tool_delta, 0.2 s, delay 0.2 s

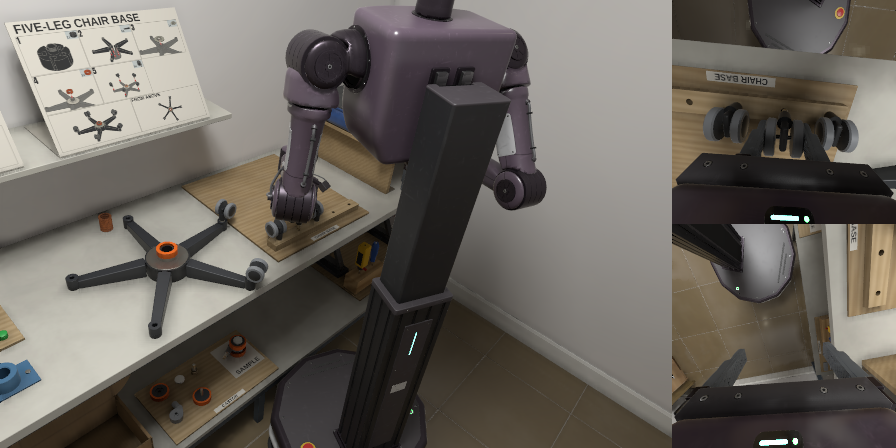R 358 786 1293, 0 100 0, -65 0 76, 110. L -6 879 1255, 0 100 0, -67 0 -74, 46. Base. Camera 961, 8 58 81, 99 -13 0

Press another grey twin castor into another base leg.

R500500500500500500500 L523538439493501456490 B500500500
